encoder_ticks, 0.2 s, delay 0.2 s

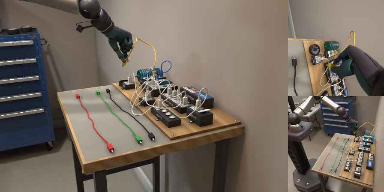R joints -69 65 -77 101 104 44 -93, 608 170 963, 24 -31 -92, 78 63 -1, 1, tips 15 35 125, 16 55 126, 6 45 62, -10 43 56, -22 42 51. Torso joints 697. Base. Camera 265 -842 1190, 36 87 -34, 92 -39 -2
1266,2792,1169,3195,3226,2552,995,1,15,35,125,16,55,126,6,45,62,-10,43,56,-22,42,51,697,0,0,2048

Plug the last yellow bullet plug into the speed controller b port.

1253,2972,1124,3057,3069,2382,1300,0,18,62,114,21,32,115,6,45,63,-10,43,56,-21,42,51,696,0,0,2048
